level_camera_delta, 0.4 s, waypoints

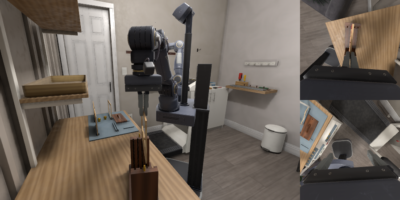R -33 76 1435, 0 100 0, 37 0 93, 110. L -22 153 432, 0 100 0, -99 0 -13, 3. Base. Camera 471, 0 25 97, 100 0 0

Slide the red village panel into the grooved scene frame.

R500500500500500500500 L500592501500498500497 B500500500
